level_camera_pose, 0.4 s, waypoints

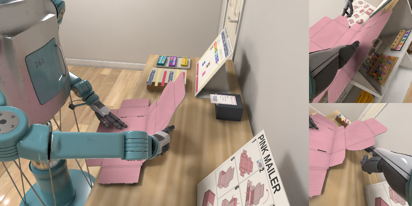R 24 585 563, 13 98 17, 55 -21 81, 0, tips 26 84 87, 28 150 88, 5 40 64. L -209 729 875, 24 96 -16, -79 29 54, 32, tips 55 -104 74, 26 -144 96, 3 -157 98. Base. Camera 1489, 0 56 83, 100 -1 0
R506646391513598517555479581000t500500500i500500500m500500500 L448682469524596484421529554032t500500500i500500500m500500500 B500500500

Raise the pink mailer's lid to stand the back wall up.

R492637394504599510533490594000i499499502 L447684469521597486421526555031i502498495m504502501
